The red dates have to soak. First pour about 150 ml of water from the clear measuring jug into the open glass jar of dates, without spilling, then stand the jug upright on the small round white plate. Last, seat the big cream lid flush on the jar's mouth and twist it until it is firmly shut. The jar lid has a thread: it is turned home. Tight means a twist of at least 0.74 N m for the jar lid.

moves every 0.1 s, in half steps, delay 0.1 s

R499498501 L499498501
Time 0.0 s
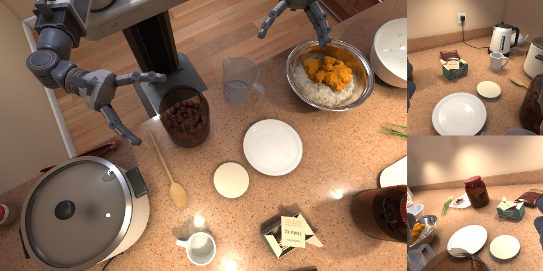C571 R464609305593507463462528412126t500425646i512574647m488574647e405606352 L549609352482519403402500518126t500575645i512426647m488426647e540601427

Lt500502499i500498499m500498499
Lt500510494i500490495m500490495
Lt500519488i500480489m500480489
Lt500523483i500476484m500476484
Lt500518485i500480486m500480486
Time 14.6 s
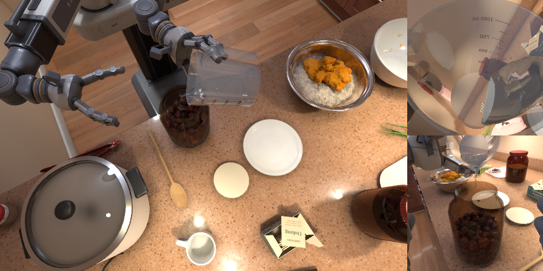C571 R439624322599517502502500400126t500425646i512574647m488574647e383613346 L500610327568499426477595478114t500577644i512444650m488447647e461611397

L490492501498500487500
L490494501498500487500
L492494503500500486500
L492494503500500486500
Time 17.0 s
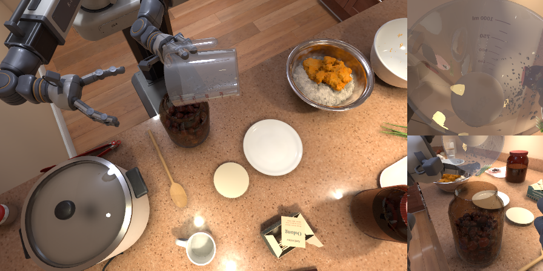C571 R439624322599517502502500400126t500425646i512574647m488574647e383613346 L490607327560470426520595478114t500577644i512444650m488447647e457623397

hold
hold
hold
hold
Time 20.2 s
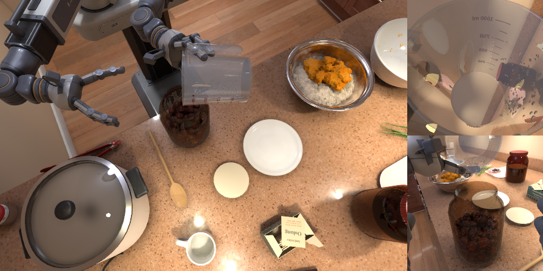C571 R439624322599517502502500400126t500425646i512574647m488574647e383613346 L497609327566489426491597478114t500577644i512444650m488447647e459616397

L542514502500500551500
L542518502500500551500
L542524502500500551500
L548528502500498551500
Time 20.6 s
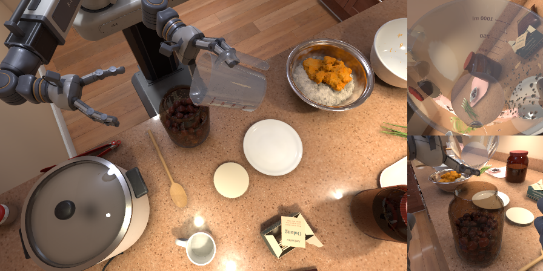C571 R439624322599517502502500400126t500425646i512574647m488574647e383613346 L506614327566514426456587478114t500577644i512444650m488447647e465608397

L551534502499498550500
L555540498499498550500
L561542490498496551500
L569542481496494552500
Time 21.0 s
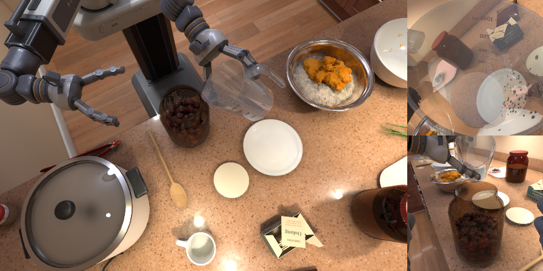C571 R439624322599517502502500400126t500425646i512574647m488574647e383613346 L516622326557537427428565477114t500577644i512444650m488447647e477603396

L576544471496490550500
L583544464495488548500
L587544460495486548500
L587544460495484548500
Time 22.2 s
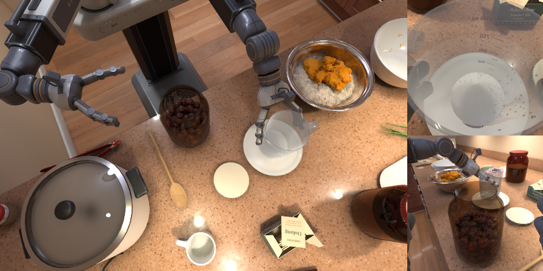C571 R439624322599517502502500400126t500425646i512574647m488574647e383613346 L551657310532566432409500458114t500576644i512444650m488447647e521615374

hold
hold
hold
L499496501499500501500
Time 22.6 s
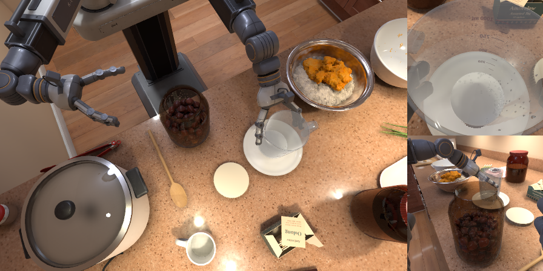C571 R439624322599517502502500400126t500425646i512574647m488574647e383613346 L551657310532566432409501458114t500576644i512444650m488447647e521616374

hold
hold
L500496503
hold
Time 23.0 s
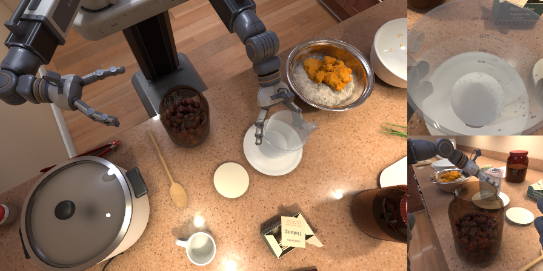C571 R439624322599517502502500400126t500425646i512574647m488574647e383613346 L551657310532566432409500458114t500576644i512444650m488447647e521616374

hold
hold
hold
hold
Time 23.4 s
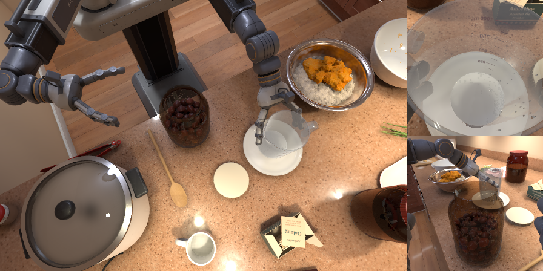C571 R439624322599517502502500400126t500425646i512574647m488574647e383613346 L551657310532566432409500458114t500576644i512444650m488447647e521616374

hold
hold
hold
hold
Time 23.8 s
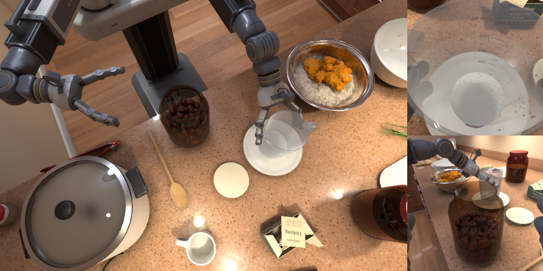C571 R439624322599517502502500400126t500425646i512574647m488574647e383613346 L551657310532566432409500458114t500576644i512444650m488447647e521616374

hold
hold
hold
hold
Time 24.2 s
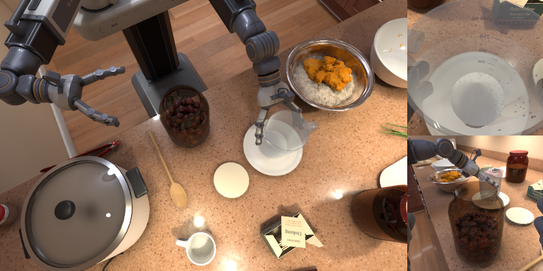C571 R439624322599517502502500400126t500425646i512574647m488574647e383613346 L551657310532566432409500458114t500576644i512444650m488447647e521616374

hold
hold
hold
hold
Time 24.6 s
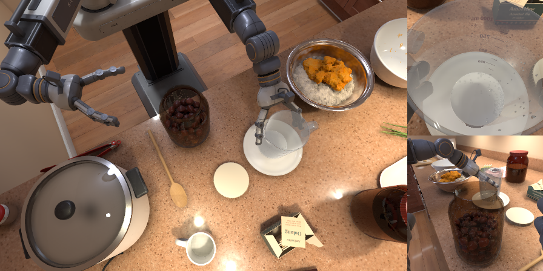C571 R439624322599517502502500400126t500425646i512574647m488574647e383613346 L551657310532566432409500458114t500576644i512444650m488447647e521616374

L500502503
L501506501
L501506501
L500506500
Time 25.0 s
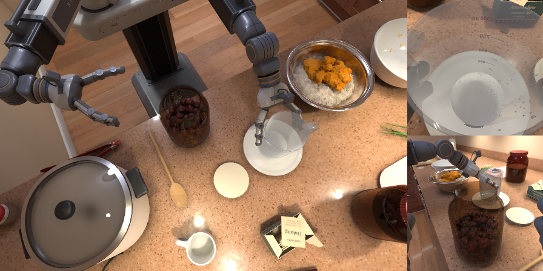C571 R439624322599517502502500400126t500425646i512574647m488574647e383613346 L552658310532566432409500458114t500576644i512444650m488447647e521617374

L500506500
L500506500
L501506501
L501506501
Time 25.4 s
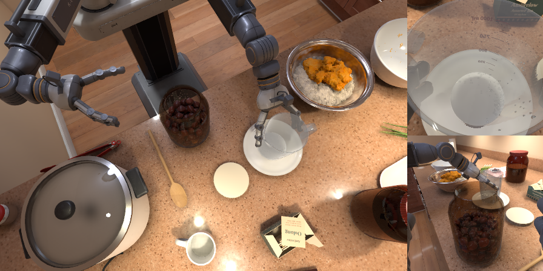C571 R439624322599517502502500400126t500425646i512574647m488574647e383613346 L552660309532566432409500458114t500576644i512444650m488447647e522619374

L501506501
L500506503
L500506503
L499506501
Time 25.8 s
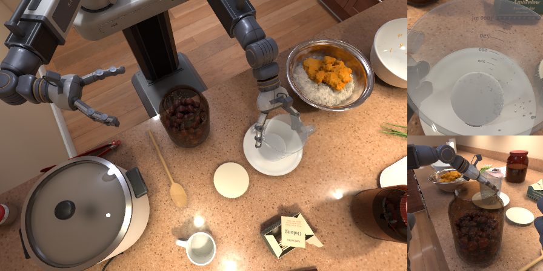C571 R439624322599517502502500400126t500425646i512574647m488574647e383613346 L552662309532566431409500458114t500577644i512444650m488447647e522620374

L500496503
hold
hold
hold
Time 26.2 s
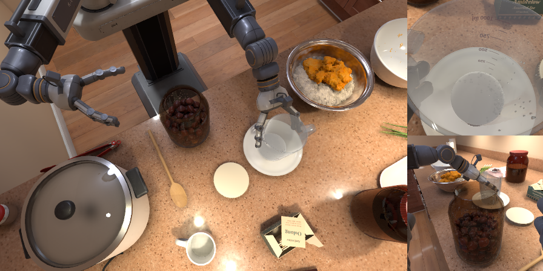C571 R439624322599517502502500400126t500425646i512574647m488574647e383613346 L552662309532566432409500458114t500576644i512444650m488447647e522621374

hold
hold
hold
hold
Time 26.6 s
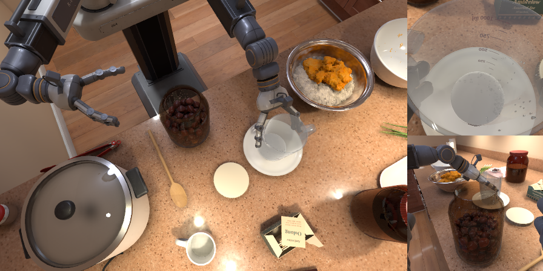C571 R439624322599517502502500400126t500425646i512574647m488574647e383613346 L552662309532566432409500458114t500576644i512444650m488447647e522620374

hold
hold
hold
hold
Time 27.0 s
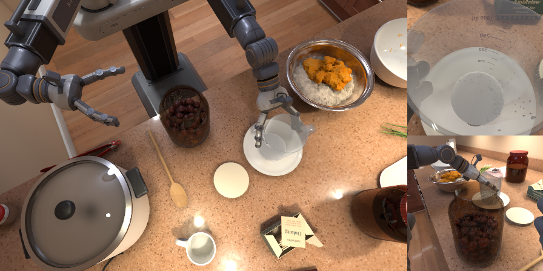C571 R439624322599517502502500400126t500425646i512574647m488574647e383613346 L552662309532566432409500458114t500576644i512444650m488447647e522620374

hold
hold
hold
hold
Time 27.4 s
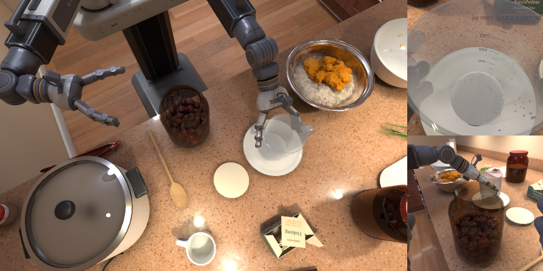C571 R439624322599517502502500400126t500425646i512574647m488574647e383613346 L552662309532566432409500458114t500576644i512444650m488447647e522620374

hold
hold
hold
hold
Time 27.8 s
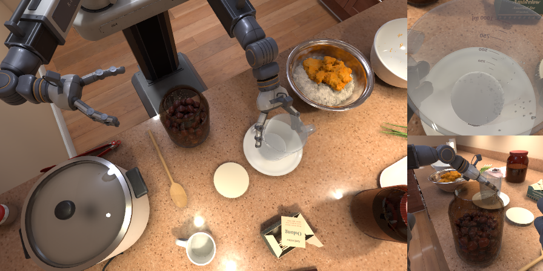C571 R439624322599517502502500400126t500425646i512574647m488574647e383613346 L552662309532566432409500458114t500576644i512444650m488447647e522620374

hold
hold
hold
hold
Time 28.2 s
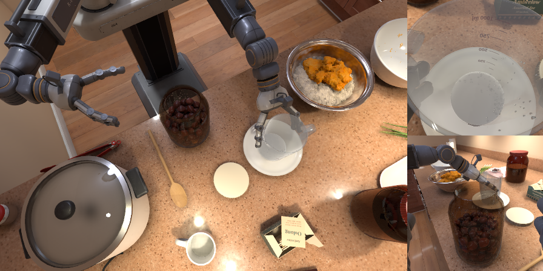C571 R439624322599517502502500400126t500425646i512574647m488574647e383613346 L552662309532566432409500458114t500576644i512444650m488447647e522620374

hold
Lt500478507m500529499
L499498501t500489504i500507501m500514501
Lt500501500i500499500m500499500
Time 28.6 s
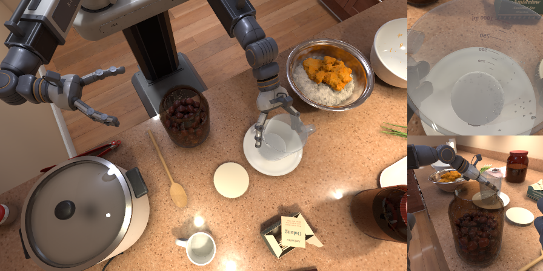C571 R439624322599517502502500400126t500425646i512574647m488574647e383613346 L552662309532566432409500458114t500577644i512444650m488447647e522620374

Lt500501500i500498500m500498500
Lt500502500i500497501m500497500
Lt500502500i500496501m500497500
Lt500505498i500488498m500487500
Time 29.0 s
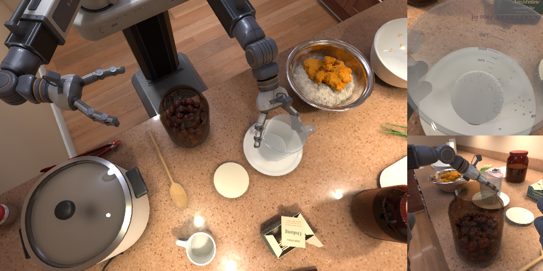C571 R439624322599517502502500400126t500425646i512574647m488574647e383613346 L552662309532566432409500458120t500580643i512440651m488444647e522621374

Lt500512491i500478490m500474494
Lt500513490i500479490m500475493
Lt500506494
Lt500498501i500493496
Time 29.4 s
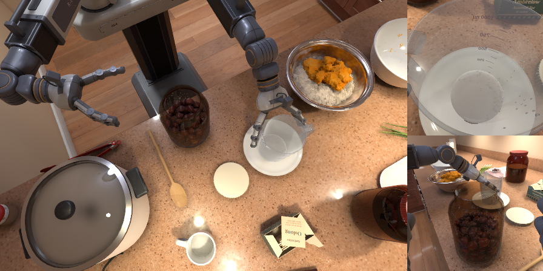C571 R439624322599517502502500400126t500425646i512574647m488574647e383613346 L552662309532566432409500458126t500591636i512420643m488420643e522621374

Lt500494504i500497498m500497498
hold
hold
hold
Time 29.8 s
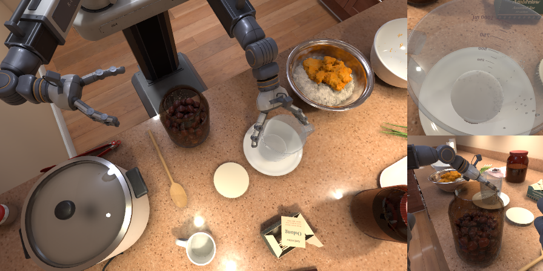C571 R439624322599517502502500400126t500425646i512574647m488574647e383613346 L552662309532566432409500458126t500587638i512416640m488415640e522621374

hold
hold
hold
hold
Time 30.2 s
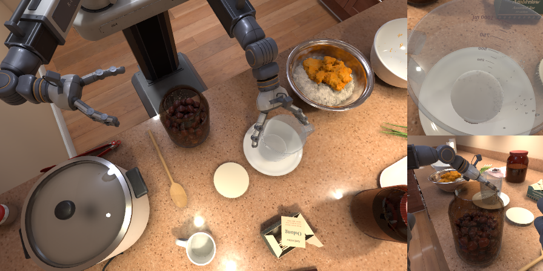C571 R439624322599517502502500400126t500425646i512574647m488574647e383613346 L552662309532566432409500458126t500586639i512416640m488415640e522621374

hold
hold
L494492511
L486486528
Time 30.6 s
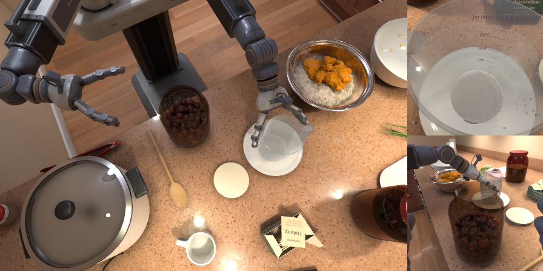C571 R439624322599517502502500400126t500425646i512574647m488574647e383613346 L552662309532566432409500458126t500586639i512416640m488415640e522621374

L472468543
L458446546500498500500
L446428529
L441416503
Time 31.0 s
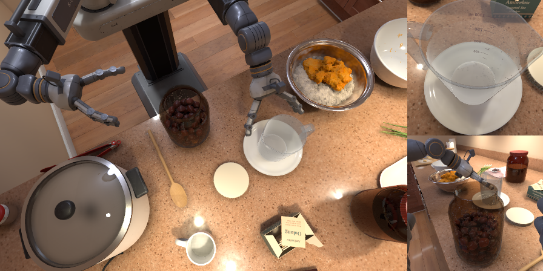C571 R439624322599517502502500400126t500425646i512574647m488574647e383613346 L545654317532566432410500457126t500586639i512416640m488415640e516616381

L439420471
L437436444500504500500
L437458427501512499500
L437476418500520497500
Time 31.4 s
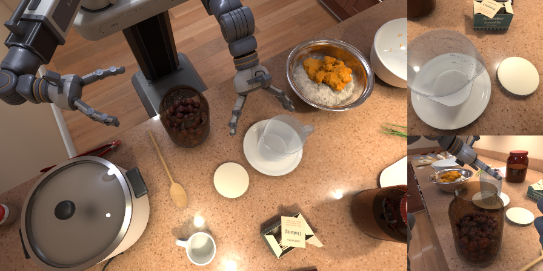C571 R439624322599517502502500400126t500425646i512574647m488574647e383613346 L532640310531566431409500459126t500586639i512416640m488415640e506603377

L443494421500528497500
L449510430500536497500
L457524438501538499500
L459530442501540499500
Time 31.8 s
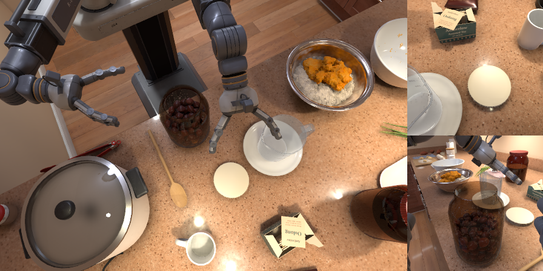C571 R439624322599517502502500400126t500425646i512574647m488574647e383613346 L520640293517566427402503479126t500586639i512416640m488415640e503601364

L464548451500538497500
L474576466500532497500
L484588482500526497500
L493586493501520499500
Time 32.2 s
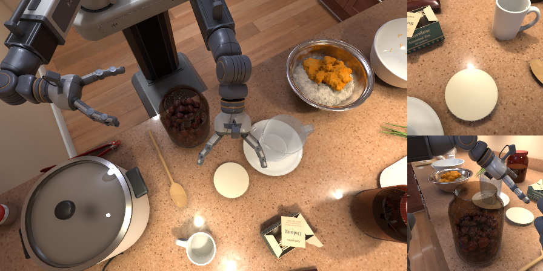C571 R439624322599517502502500400126t500425646i512574647m488574647e383613346 L513653284500567425400505504126t500586639i512416640m488415640e506610354

L497568500500514500500
L499546501500510500500
L499524501
L499508501
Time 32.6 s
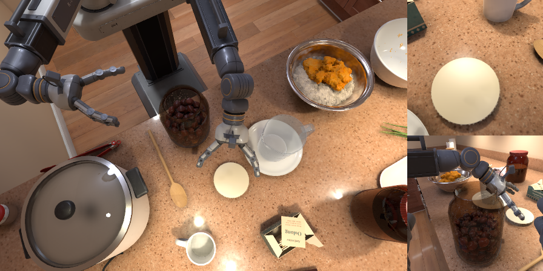C571 R439624322599517502502500400126t500425646i512574647m488574647e383613346 L512666283493567426401505514126t500586639i512416640m488415640e509623352

hold
hold
hold
hold
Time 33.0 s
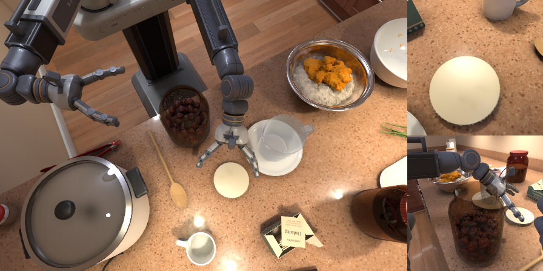C571 R439624322599517502502500400126t500425646i512574647m488574647e383613346 L512667283493567426401505514126t500586639i512416640m488415640e509624352

hold
L499494501
hold
hold
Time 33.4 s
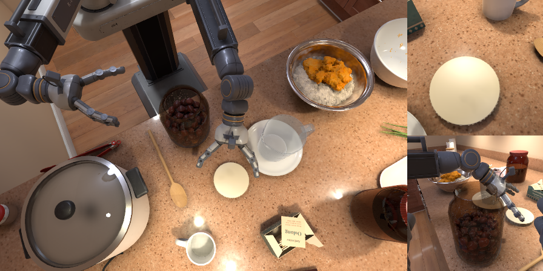C571 R439624322599517502502500400126t500425646i512574647m488574647e383613346 L512667283493567426401505514126t500586639i512416640m488415640e509624352

hold
hold
hold
hold
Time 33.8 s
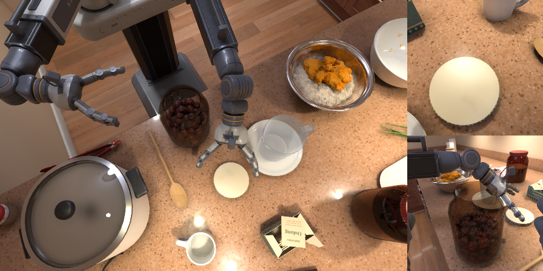C571 R439624322599517502502500400126t500425646i512574647m488574647e383613346 L512667283493567426401505514126t500586639i512416640m488415640e509624352

hold
hold
hold
hold
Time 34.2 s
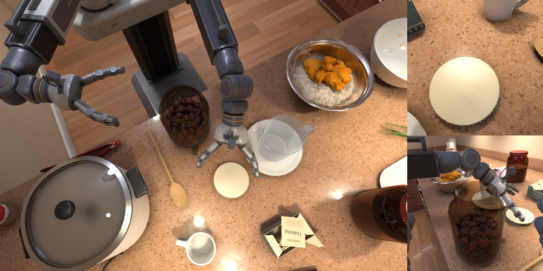C571 R439624322599517502502500400126t500425646i512574647m488574647e383613346 L512667283493567426401505514126t500586639i512416640m488415640e509624352

hold
hold
hold
hold
